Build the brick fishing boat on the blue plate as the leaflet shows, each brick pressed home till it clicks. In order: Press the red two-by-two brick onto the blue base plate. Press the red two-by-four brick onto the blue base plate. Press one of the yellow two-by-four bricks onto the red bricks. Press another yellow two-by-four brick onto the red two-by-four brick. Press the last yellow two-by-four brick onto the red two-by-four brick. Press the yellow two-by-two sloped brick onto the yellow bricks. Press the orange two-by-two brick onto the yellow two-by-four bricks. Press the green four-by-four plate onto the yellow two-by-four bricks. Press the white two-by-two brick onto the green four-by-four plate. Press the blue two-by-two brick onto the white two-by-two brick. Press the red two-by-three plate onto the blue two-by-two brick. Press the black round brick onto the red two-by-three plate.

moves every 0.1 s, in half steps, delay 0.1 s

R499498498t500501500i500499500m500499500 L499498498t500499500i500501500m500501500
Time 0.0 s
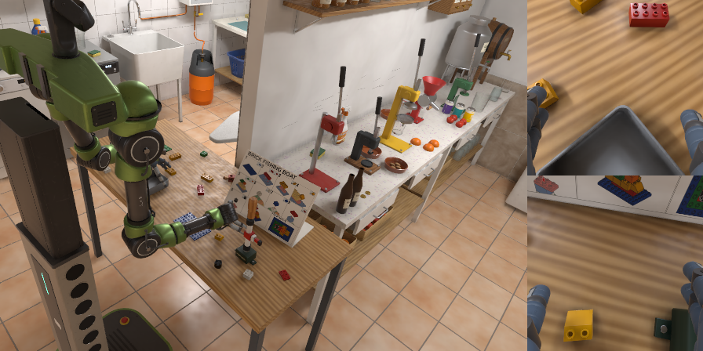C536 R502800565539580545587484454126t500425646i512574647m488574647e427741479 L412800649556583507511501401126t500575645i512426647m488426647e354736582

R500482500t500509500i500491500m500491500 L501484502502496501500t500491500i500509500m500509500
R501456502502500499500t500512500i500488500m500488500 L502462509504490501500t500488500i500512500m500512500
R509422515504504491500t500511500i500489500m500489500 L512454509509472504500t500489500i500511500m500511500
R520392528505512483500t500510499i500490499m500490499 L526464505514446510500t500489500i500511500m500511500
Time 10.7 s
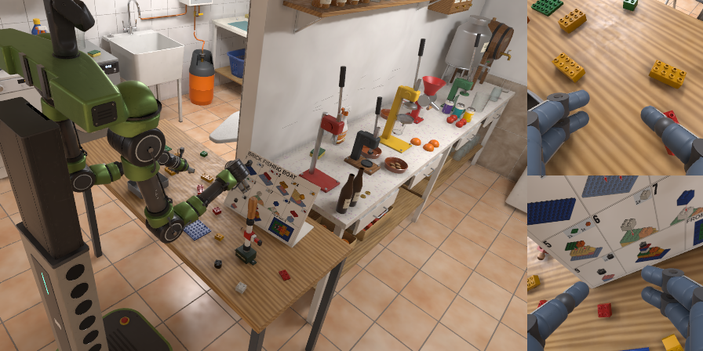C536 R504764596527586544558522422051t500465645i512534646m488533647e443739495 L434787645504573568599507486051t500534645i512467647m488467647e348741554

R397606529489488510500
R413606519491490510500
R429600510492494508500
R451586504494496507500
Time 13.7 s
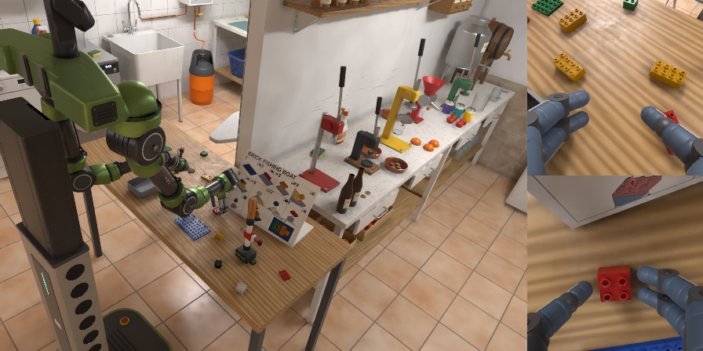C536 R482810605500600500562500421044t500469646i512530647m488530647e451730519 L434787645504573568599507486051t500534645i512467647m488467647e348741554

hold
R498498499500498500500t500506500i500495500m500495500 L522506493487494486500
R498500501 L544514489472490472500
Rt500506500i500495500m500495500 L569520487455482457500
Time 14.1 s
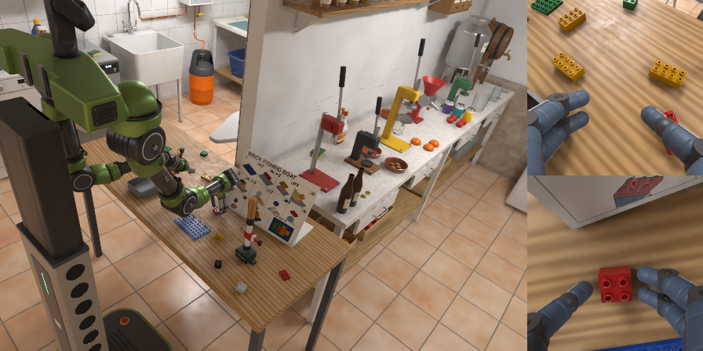C536 R482810605500600500562500421042t500470646i512529647m488529647e451730519 L435788645505574567599505486051t500534645i512467647m488467647e348741555

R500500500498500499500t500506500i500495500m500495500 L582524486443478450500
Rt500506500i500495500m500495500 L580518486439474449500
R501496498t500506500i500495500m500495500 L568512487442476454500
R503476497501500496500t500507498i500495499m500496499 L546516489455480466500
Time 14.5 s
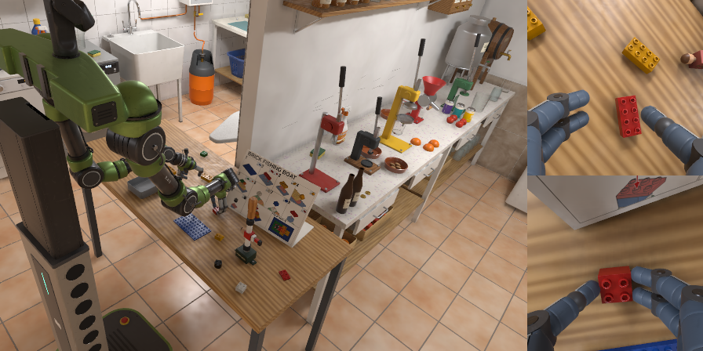C536 R482810606500600500562500422029t500477646i512523647m488524647e452729520 L448792643520588544597478501051t500534645i512467647m488467647e355740561

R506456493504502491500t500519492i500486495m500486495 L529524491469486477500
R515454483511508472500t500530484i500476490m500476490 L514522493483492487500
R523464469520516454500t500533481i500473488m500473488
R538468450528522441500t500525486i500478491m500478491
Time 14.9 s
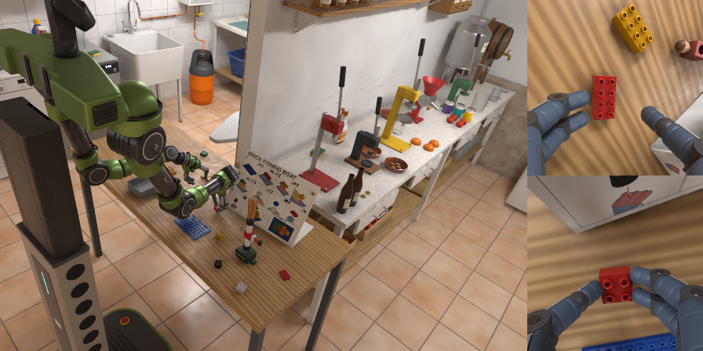C536 R483805605506600502561498421011t500488642i512516645m488516645e449732516 L455796641531591527592464517051t500534645i512467647m488467647e358739564

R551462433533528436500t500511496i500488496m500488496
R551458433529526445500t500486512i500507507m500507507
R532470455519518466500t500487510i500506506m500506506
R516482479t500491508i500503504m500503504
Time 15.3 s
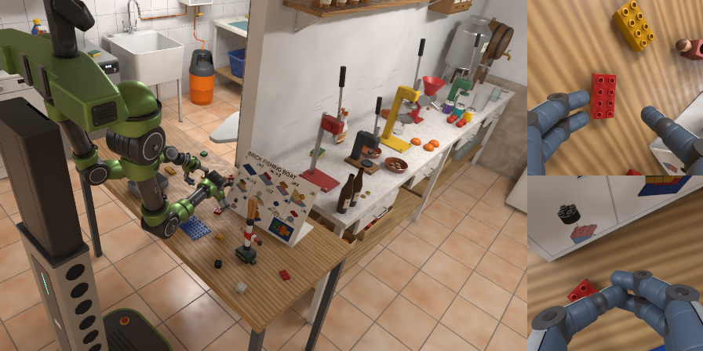C536 R491799596539591514547493412000t500501638i512505643m488506642e438739496 L455796641532591526591463517051t500534645i512467647m488467647e359739564

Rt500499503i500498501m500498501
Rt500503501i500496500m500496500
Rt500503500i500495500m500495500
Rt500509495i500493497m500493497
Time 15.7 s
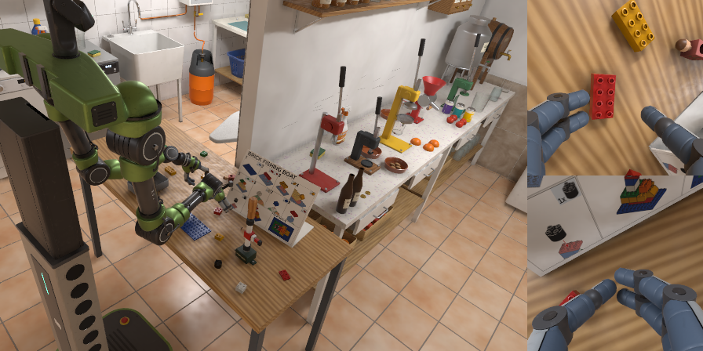C536 R494797594546587516544494410000t500493646i512507647m488508646e436740492 L455796641532591526591463517051t500534645i512467647m488467647e359739565

Rt500519489i500486493m500486493
R513488489496496493500t500511493i500493495m500493495 L499498496500502500500
R536474480490490481500t500490500i500511500m500511500 L500498494500504500500
R557458471485484471500t500476503i500525502m500525502
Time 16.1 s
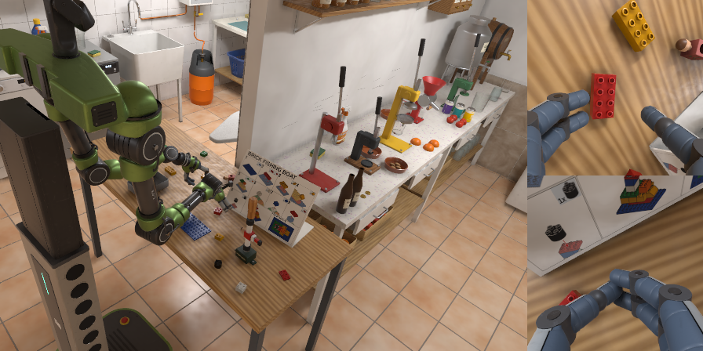C536 R494797593547587516544493410000t500498643i512504645m488504645e436740492 L455796641532591526591463517051t500534645i512467647m488467647e359739565

R567448464480480466500t500471503i500523502
R563448463479480468500t500476502i500521501m500521501
R552454466482484473500i500512500m500512500
R535468476488490482500
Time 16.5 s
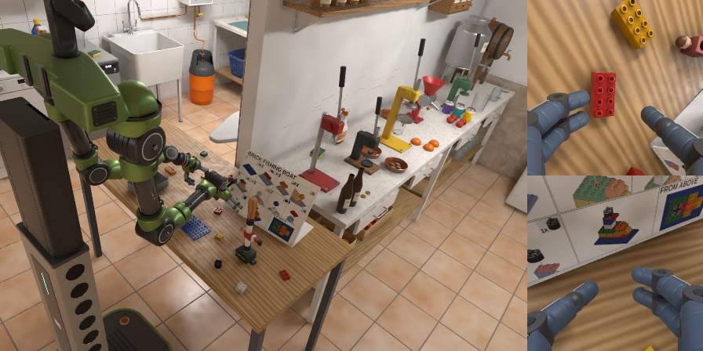C536 R505789588560579513550476417038t500471646i512527647m488527647e436740491 L455796640532591525592464516051t500534645i512467647m488467647e359739564

hold
R505494495497498495500t500499500
R501498498
hold
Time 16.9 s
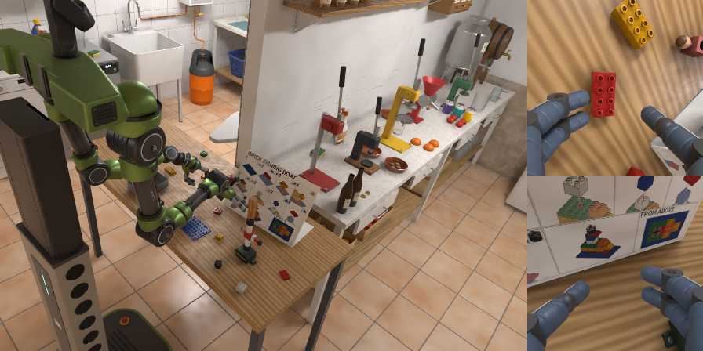C536 R509785585565575512552468421050t500466646i512533647m488533646e436740491 L455796640532591525592463516051t500534645i512467647m488467647e359739564

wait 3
L499498496
hold
hold
L501498498
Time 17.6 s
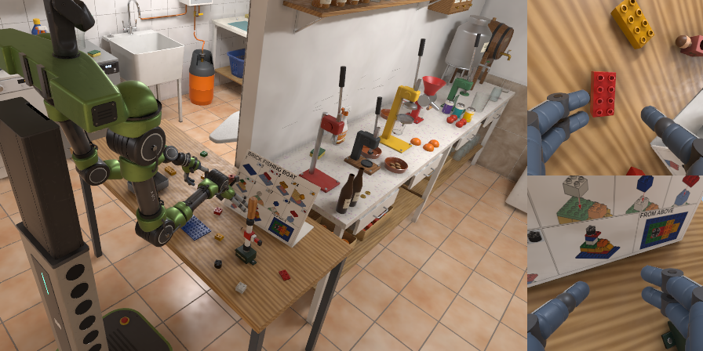C536 R509785585566574512552467421051t500466646i512533647m488534646e436740491 L455796640532591525592464516051t500534645i512467647m488467647e358739564

hold
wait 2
L501504502491500510500t500499500i500501500m500501500
L505510505482500522500t500491498i500507499m500507499
L510518509472500536500t500497500i500503500m500503500
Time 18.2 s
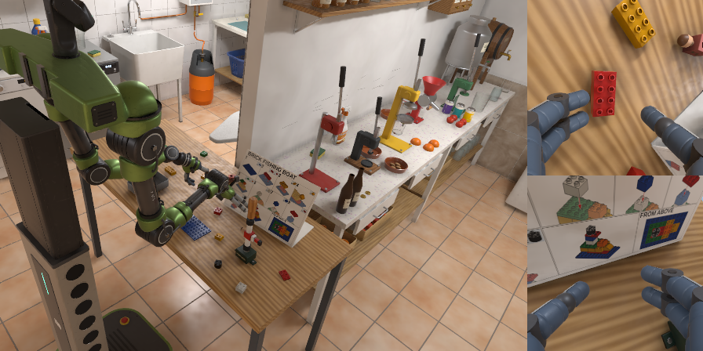C536 R509785585566574512552467421051t500466646i512533647m488534646e436740491 L455797640529593523593466517050t500534645i512467647m488467647e359739565

L513526512466500543500t500490498i500508499m500508499
L512538511467500541500t500502501i500499500m500499500
L508548508473500534500
L503550503484500523500
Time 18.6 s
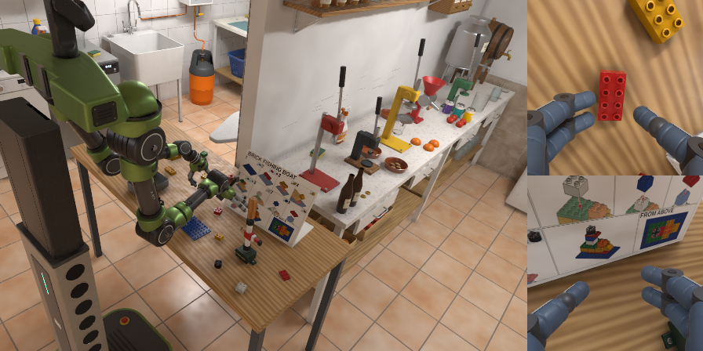C536 R510785585566574512552467421051t500466646i512533647m488534646e436740491 L457803642507600505598492520039t500528645i512472646m488472646e371734576

L498546499
L497530497
hold
hold
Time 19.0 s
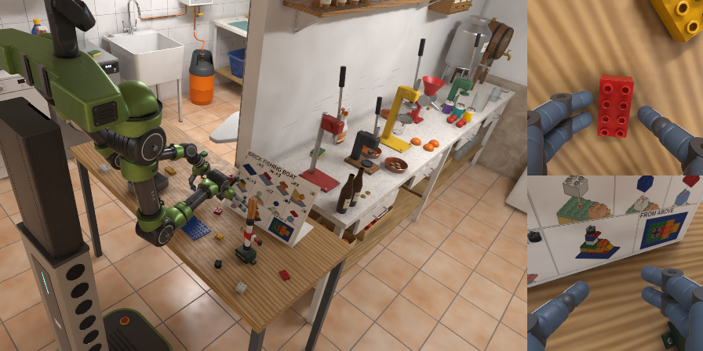C536 R509785585566574512552467421051t500466646i512533647m488534646e436740491 L457810642500600500598500521044t500531645i512470646m488470646e378730582

hold
hold
hold
R470506511500484506500 L499500498t500496500i500503500m500503500
R439512528500466515500 L499502498498498499500t500495500i500504500m500504500
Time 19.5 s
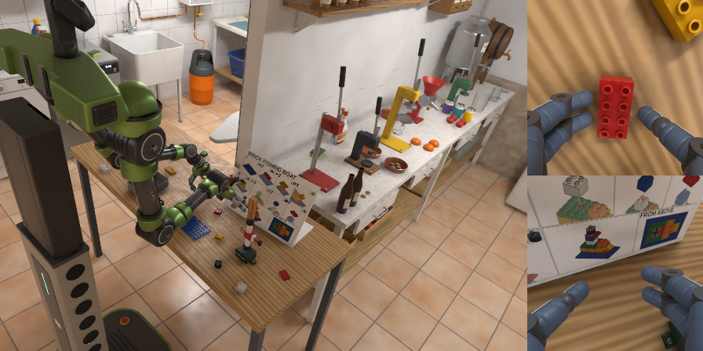C536 R510785585566574512552467421051t500466646i512533647m488534646e436740491 L457810642500600501598500520044t500531645i512470646m488470646e378730582

R407524548501446529500 Lt500495500
R390530564498434539500 Lt500495500i500504500m500504500
R396528568498432547500 L498500499t500495500i500504500m500504500
R409524563496438547500 L498496499500502500500t500495500i500504500m500504500
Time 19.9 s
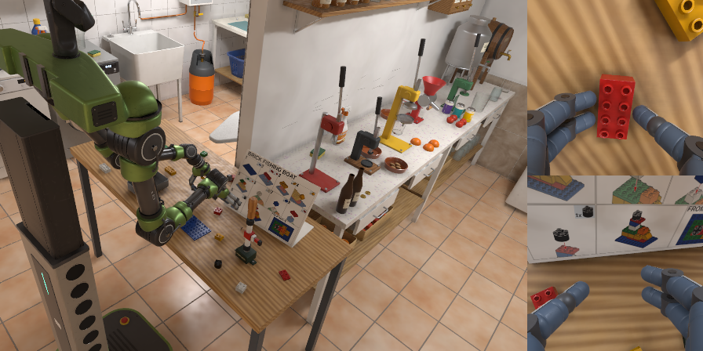C536 R496789592550582526574475437051t500466646i512533647m488534646e437740492 L457810642500600500598500521035t500525645i512474646m488474646e379730582

R432528548500454539500 L498474499501504498500t500495500i500504500m500504500
R451532531501470529500 L498452499503508497500t500499499i500499500m500499500
R471526515502484517500 L496450501505522487500t500487495i500509497m500509497
R484512504502492509500 L491462502510536478500t500475488i500519493m500519493
